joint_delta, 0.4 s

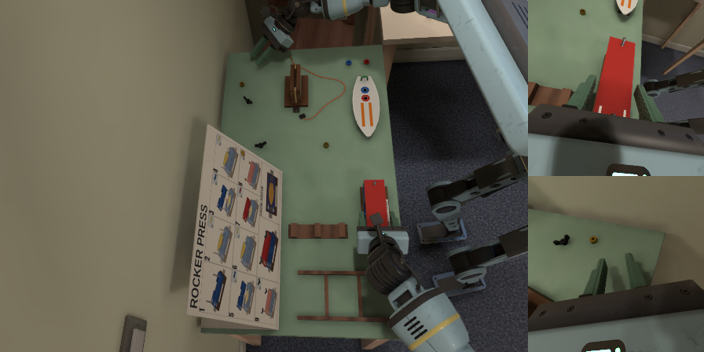R joints 71 62 -45 56 -59 38 -62, 643 -578 35, 77 28 -57, 35 -94 0, 31. L joints 94 46 -84 113 -73 45 -51, 412 36 71, -16 -78 -60, -98 19 2, 63. Torso joints 358. Base. Camera 617 366 1093, 5 -44 -90, -98 14 -12

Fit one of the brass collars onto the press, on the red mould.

R550504458539440489590500 L527538528530522522526500 B500500500
